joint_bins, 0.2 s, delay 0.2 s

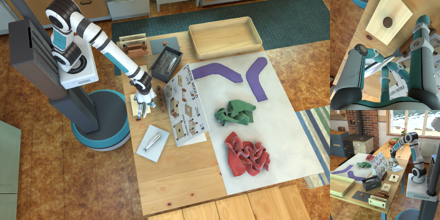R joints 45 20 114 0 47 -22, 397 -338 164, 0 0 -100, 92 -40 0, 15, tips 0 -18 132, 98 -32 141, 7 10 132, -9 14 132, -93 -30 143. Torso joints 678. Base. Camera 326 -839 1252, 14 36 -92, 95 -32 2

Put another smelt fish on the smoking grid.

128 128 128 128 128 128 18 128 128 128 128 128 128 128 128 128 128 128 128 128 128 128 128 128 128 128
